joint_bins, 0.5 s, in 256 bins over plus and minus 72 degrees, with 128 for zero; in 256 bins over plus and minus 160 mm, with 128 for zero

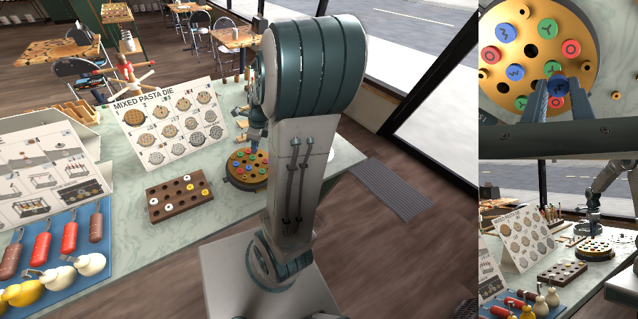R joints -8 10 -22 121 6 50 -71, 440 -79 115, -1 1 -100, 80 -60 -1, 25. Torso joints 440. Camera -4 127 627, 61 -19 -77, -30 -95 0

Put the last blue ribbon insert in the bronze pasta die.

135 134 127 128 132 122 117 24 128
